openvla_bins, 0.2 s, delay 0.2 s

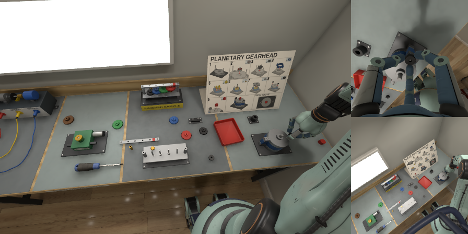R 516 77 670, 1 53 85, 9 84 -53, 26, tips 0 -20 146, 23 7 147, -16 10 145. Base. Head -6 58. Camera 700, 0 -53 -85

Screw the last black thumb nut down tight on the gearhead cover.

125 114 116 133 134 119 57 128 124 128 129 130 128 124 129 128 128 128 128 128 128
